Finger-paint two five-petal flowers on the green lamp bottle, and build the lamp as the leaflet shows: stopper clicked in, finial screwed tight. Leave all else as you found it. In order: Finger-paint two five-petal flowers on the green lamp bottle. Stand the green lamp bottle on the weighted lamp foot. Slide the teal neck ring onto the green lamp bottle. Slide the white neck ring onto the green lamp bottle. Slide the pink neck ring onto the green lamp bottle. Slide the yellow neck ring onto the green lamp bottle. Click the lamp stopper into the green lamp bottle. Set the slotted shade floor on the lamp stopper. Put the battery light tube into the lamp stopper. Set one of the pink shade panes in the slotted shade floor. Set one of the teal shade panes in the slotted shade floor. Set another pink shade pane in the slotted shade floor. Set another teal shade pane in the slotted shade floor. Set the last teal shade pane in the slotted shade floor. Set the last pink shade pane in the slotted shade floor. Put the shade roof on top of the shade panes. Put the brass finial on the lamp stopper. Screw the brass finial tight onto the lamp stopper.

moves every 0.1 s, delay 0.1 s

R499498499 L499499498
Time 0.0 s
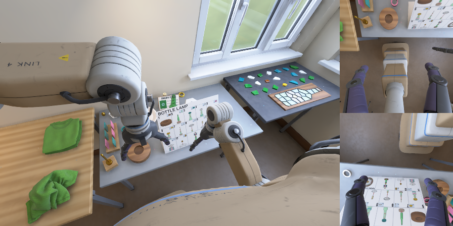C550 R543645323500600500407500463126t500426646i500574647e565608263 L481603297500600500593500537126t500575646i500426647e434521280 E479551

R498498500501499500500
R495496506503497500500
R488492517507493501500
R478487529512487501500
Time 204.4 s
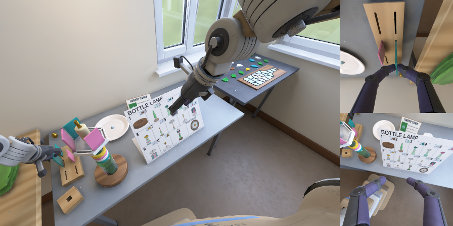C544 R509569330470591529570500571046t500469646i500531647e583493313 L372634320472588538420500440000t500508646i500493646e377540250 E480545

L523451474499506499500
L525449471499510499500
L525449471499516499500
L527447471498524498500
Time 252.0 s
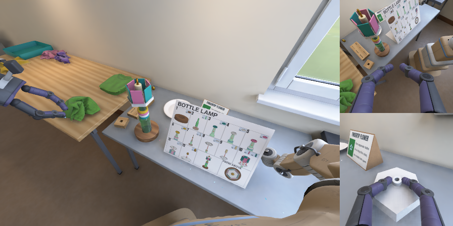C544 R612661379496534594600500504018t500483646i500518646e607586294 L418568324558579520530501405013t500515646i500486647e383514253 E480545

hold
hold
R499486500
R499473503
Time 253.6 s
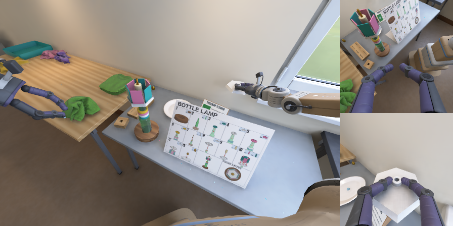C544 R594598415477534591597500524017t500484645i500517646e622544304 L418568324558579520530501405013t500515646i500486647e383514253 E480545

R449457503500494500500
R446460499500494500500
R444463496500494500500e490486512
R443466493500494500500e488486514
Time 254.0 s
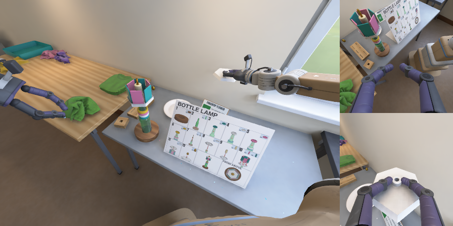C544 R574583416470534589595500532017t500484645i500517646e621540305 L418568324558579519530501405013t500515646i500486647e383514253 E480545

R441468490500494500500e484487515
R441471489499495500500e481488518
R440471487500495500500e479488518
R440473486500495500500e476487518
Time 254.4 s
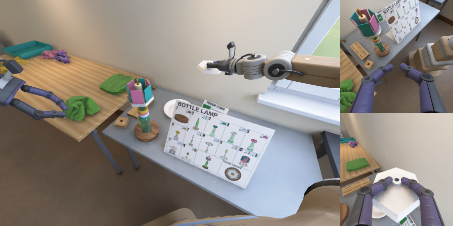C544 R546569411463534586592500540017t500484645i500517646e614533312 L418568324558579520530501405013t500515646i500486647e383514253 E480545

R440476484500495500500e472487520
R438477482500496500500e467486521
R440480481500496500500e464485520
R439482479500496500500
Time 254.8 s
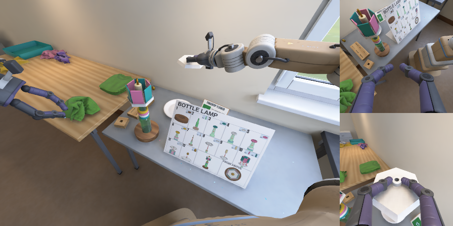C544 R523561405458534584589500545017t500484645i500517646e605529318 L418568323558579520530501405013t500515646i500486647e383514253 E480545

R439486476500497500500
R441490474499498500500
R443495471500498500500
R443500468500498500500
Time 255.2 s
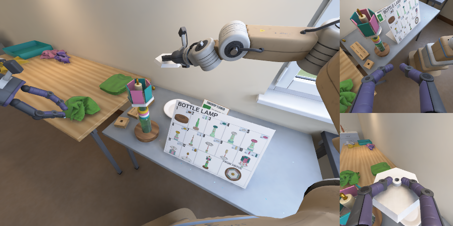C544 R494556393454534582587500549017t500484645i500517646e583522326 L418568323558579520530501405013t500515646i500486647e383514253 E480545

R444504466500498500500
R446505465500498500500
R455505470
R465507476500499500500
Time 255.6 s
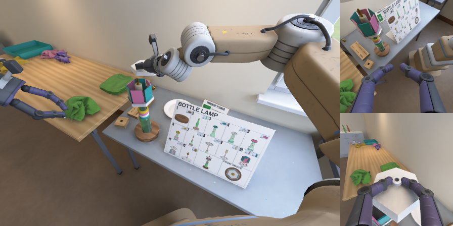C544 R472559380452535580586500552017t500484645i500517646e562522328 L418568323558579520530501405013t500515646i500486647e384514253 E480545

R480512486
R492514493
R499509497
hold
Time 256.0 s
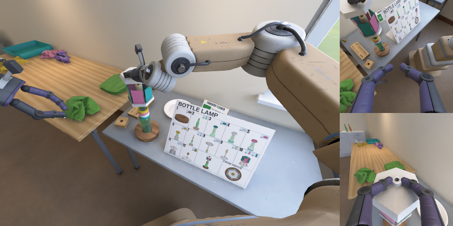C544 R466564376451535580586500552017t500484645i500517646e556525327 L419568323558579520530501405013t500515646i500486647e384514253 E480545

hold
hold
hold
R502499499
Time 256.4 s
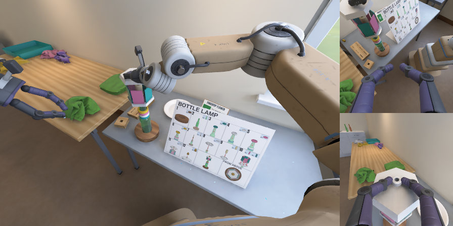C544 R466564376451535580585500552017t500484645i500517646e556525327 L418568323558579520530501405013t500515646i500486647e384514253 E480545

R503499499
R503498498
hold
R502498499
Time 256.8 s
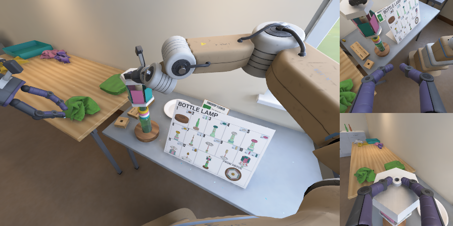C544 R466564376451535580585500552017t500484645i500517646e556525328 L418568323558579520530501405013t500515646i500486647e384514253 E480545

hold
R502499499
R502502498501503501500
R501506498501504501500
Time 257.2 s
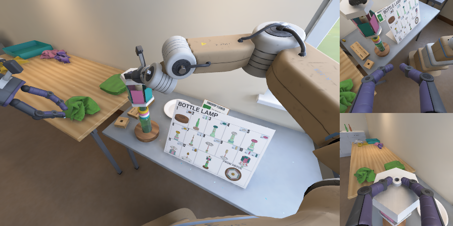C544 R466564376452534580586500552017t500484645i500517646e556525328 L418568323558579520530501405013t500515646i500486647e384514253 E480545

R500509498501503501500
R501510499
R502509499
R502510498
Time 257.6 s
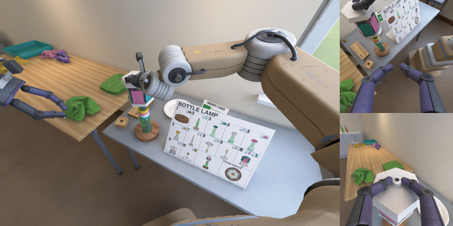C544 R466569376454533583588501548017t500484645i500517646e554528328 L418568323558579520530501405013t500515646i500486647e384514253 E480545

R501510498
R501509499
R501508499
R502508498
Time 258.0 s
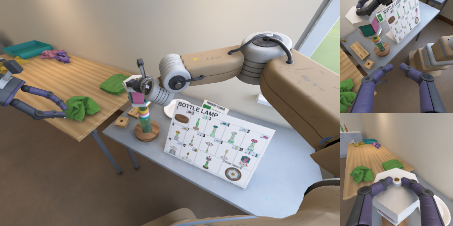C544 R466574376454533583588501548017t500484645i500517646e553530328 L418568323558579520530501405013t500515646i500486647e384514253 E480545

hold
R501500499
hold
hold
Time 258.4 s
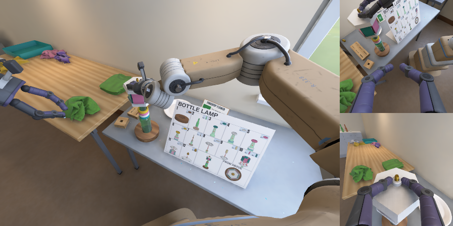C544 R466576376454533583588501548017t500484645i500517646e553531328 L418568323558579520530501405013t500515646i500486647e384514253 E480545

hold
hold
Rt500505498i500492497
Rt500501500i500499500
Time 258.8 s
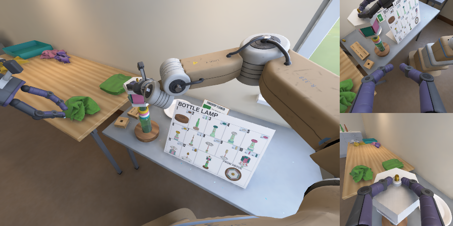C544 R466576376454533583588501548017t500484645i500517646e553531328 L418568323558579520530501405013t500515646i500486647e384514253 E480545

Rt500498500i500502500
Rt500496500i500504500
Rt500490500i500508500
Rt500490500i500509500
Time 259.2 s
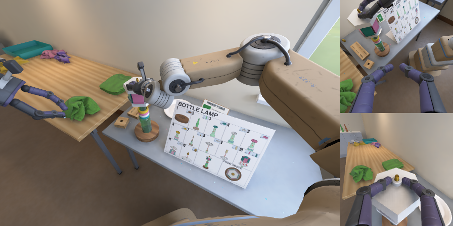C544 R466576376454533583588501548026t500479646i500522646e553531328 L418568323558579520530501405013t500515646i500486647e384514253 E480545

Rt500493500i500505500
Rt500498500
hold
hold
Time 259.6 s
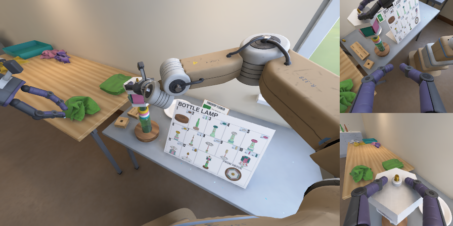C544 R466576376454533583588501548038t500472646i500527646e553531328 L418568323558579520530501405013t500515646i500486647e384514253 E480545

R505496491 L496494497500498500500t500511500i500489500
R510493483 L489490496500495500500t500516500i500483500
R514489478 L484487494500492500500e493494488
R518488479500498500500 L482485494500490500500e492492485
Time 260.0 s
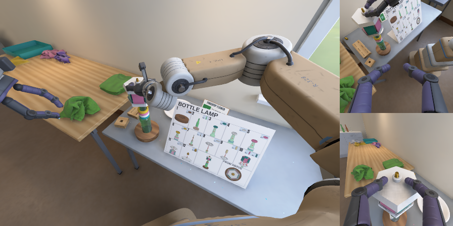C544 R469574371454533582587501549038t500473646i500527646e555531328 L415565323557579522535501406035t500527647i500475647e383513251 E480545

R525488491500491499500 L485487494500492500500
R531489502499485499500 L490491497500495500500
R529489506499485500500 L497495499
R521490504500488501500 L500497499500499501500
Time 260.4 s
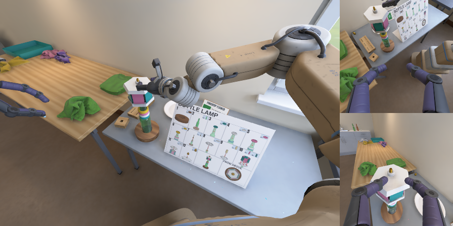C544 R480570369441534573578500562037t500473646i500527646e576525328 L408561322555579528544501410046t500531646i500469647e379511246 E480545

R510494501
hold
R500498499500499500500
hold
